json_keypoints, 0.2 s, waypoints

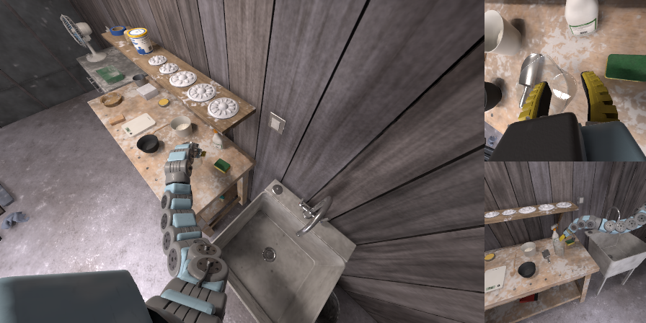R 241 689 1031, 22 53 -82, 77 -61 -18, 55. Base. Camera 249 63 1826, 22 48 -85, 91 -41 0
{"arm": {"points": [214.0, 625.1, 1129.5, 212.0, 711.5, 1038.3, 269.8, 666.0, 1024.6]}, "base": [0.0, 0.0, 0.000]}

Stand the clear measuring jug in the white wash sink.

{"arm": {"points": [215.3, 624.8, 1107.0, 212.6, 712.0, 1016.7, 270.0, 667.3, 1002.2]}, "base": [0.1, -0.2, 0.000]}
